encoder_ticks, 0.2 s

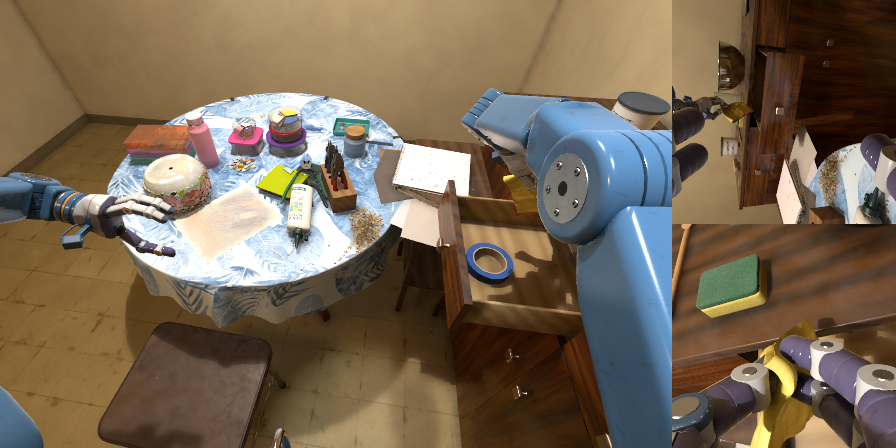R joints 118 -5 51 -52 -65 -143, 744 -345 1073, 22 -73 -65, -95 1 -32, 0, tips 0 -6 147, 12 6 147, -12 6 147. L joints 129 57 69 23 -97 -128, 490 387 1057, 0 -96 -28, -8 27 -96, 91, tips 0 55 146, 12 -54 147, -12 -54 147. Torso joints 750. Head 9 47. Camera 158 12 1511, 66 10 -74, 15 -99 0
3392,1987,2633,1454,1308,421,0,0,-6,147,12,6,147,-12,6,147,3520,2691,2832,2310,946,592,91,0,55,146,12,-54,147,-12,-54,147,750,2146,2582

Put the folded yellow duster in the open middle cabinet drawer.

3392,1987,2634,1454,1308,421,0,0,12,137,12,-8,141,-12,-8,141,3519,2691,2833,2311,947,592,92,0,55,146,12,-53,147,-12,-53,147,750,2144,2583
